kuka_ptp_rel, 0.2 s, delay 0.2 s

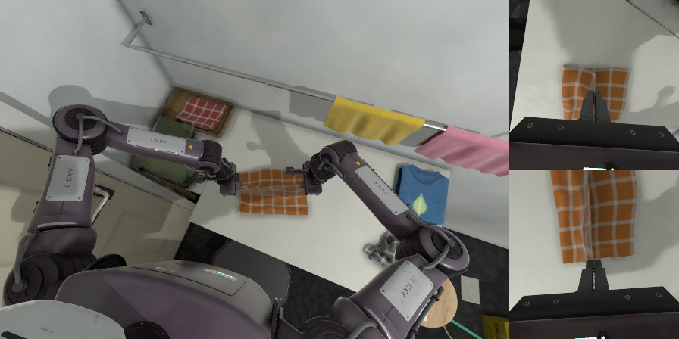R joints 60 45 -81 89 -72 -13 25, 456 -189 129, -4 15 -99, 97 23 -1, 2. L joints 89 24 -124 104 -50 -9 90, 399 69 133, 2 -10 -99, 97 24 0, 2. Torso joints 891. Base. Camera 215 -129 988, 29 16 -94, 23 -97 -9

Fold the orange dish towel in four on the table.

R: PTP_REL {A1 -0.04, A2 -4.34, A3 -0.92, A4 -7.92, A5 1.10, A6 1.16, A7 -3.37}
R: GRIP(0.0)
L: PTP_REL {A1 -2.16, A2 -1.49, A3 -0.44, A4 -5.83, A5 1.25, A6 2.41, A7 -3.13}
L: GRIP(0.0)
